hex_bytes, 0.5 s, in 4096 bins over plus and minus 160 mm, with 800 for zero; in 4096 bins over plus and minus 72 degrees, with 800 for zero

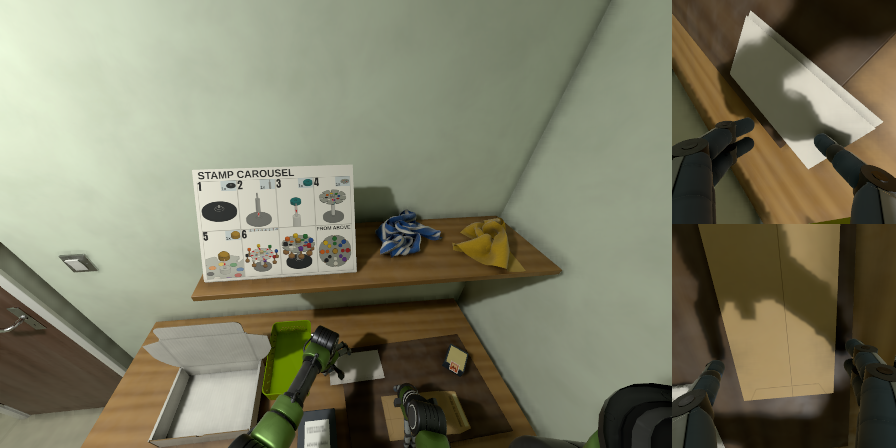R 225 967 241, 0 100 -1, 8 -1 -100, 126, tips 0 -75 145, 12 74 147, -12 74 147. L 15 947 406, 43 83 35, -64 56 -53, 65, tips 0 42 145, 12 -40 147, -12 -40 147. Base. Camera 1000, 0 58 81, 100 0 0

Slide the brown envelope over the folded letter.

7FC7FE82D8008008000008008447FB8007CD8008007CD8007FE8128158027FC8037BC800800800800800800800800800800800800
